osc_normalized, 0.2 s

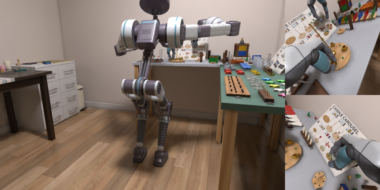R 812 -268 966, 0 0 -100, 86 50 0, 25, tips 21 35 153, 34 81 154, 9 81 154. L 628 -48 850, 2 -9 -100, -81 59 -7, 7, tips 21 -42 153, 34 -68 155, 9 -70 154. Base. Camera -1533 -490 1032, 91 33 -26, 33 -94 -2

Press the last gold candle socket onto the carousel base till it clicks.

[0.000, 0.000, 0.000, 0.000, 0.000, 0.000, 0.57, 0.000, 0.000, 0.000, 0.000, 0.000, 0.000, 0.000, 0.000, 0.000, 0.000, 0.000, -0.014, 0.000, 0.000, 0.000, 1.00, 0.000, 0.000, 0.000, 0.000, 0.000, 0.000, 0.000, 0.000, 0.000, 0.000, 0.000, 0.000]
